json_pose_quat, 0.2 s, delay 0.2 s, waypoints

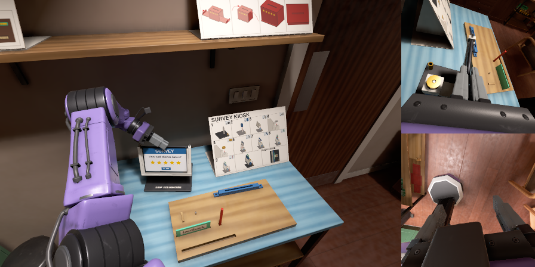R 344 -394 393, 0 0 -100, 0 -100 0, 94. L 388 623 230, 52 -64 -56, -64 -73 24, 8. Base. Head 49 37. Camera 107 67 745, 52 60 -60, 75 -66 0
{"right": {"position": [0.344, -0.394, 0.393], "rotation": [0.001, 1.000, 0.000, 0.000], "gripper": 0.094}, "left": {"position": [0.388, 0.623, 0.230], "rotation": [0.261, 0.844, -0.259, 0.390], "gripper": 0.008}, "base": [0.000, 0.000, 0.000], "head": [0.855, 0.646]}

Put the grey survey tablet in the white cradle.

{"right": {"position": [0.344, -0.396, 0.392]}, "left": {"position": [0.388, 0.622, 0.230], "rotation": [0.263, 0.844, -0.258, 0.389], "gripper": 0.028}, "head": [0.845, 0.647]}
